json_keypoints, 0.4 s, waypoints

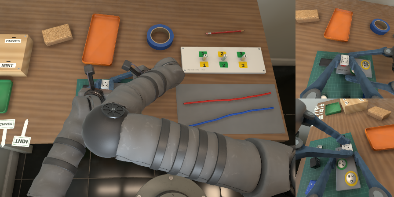R 543 -311 27, 67 33 -66, 45 -89 0, 63. L 574 -306 51, 29 -59 -76, -90 -44 0, 27. Camera 294 -80 815, 14 -32 -94, -87 -50 4
{"right": {"points": [462.3, -351.2, 106.7, 524.4, -274.5, 26.9, 561.2, -348.4, 27.2]}, "left": {"points": [539.1, -235.5, 141.4, 552.6, -316.4, 50.8, 594.4, -295.8, 50.6]}}

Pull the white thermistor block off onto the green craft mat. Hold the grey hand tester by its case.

{"right": {"points": [463.6, -351.4, 95.6, 526.7, -278.7, 15.2, 559.3, -343.7, 15.0]}, "left": {"points": [537.8, -235.9, 157.2, 564.1, -310.9, 66.7, 583.0, -301.3, 66.7]}}
